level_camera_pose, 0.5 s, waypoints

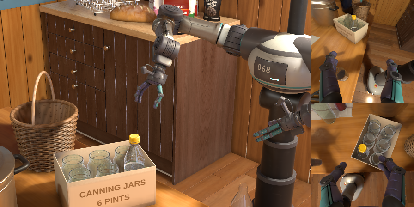R -19 588 1405, -34 85 -40, -75 1 66, 56, tips 0 -34 96, 8 34 97, -8 33 97. L 295 590 1225, -71 54 45, 53 -1 85, 83, tips 0 50 96, 8 -49 97, -8 -49 97. Camera 1650, 0 39 92, 100 -1 0
R495647601466585460425501566056t500500500i500500500m500500500 L574648556429554545553499585083t500500500i500500500m500500500

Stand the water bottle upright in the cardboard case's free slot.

done
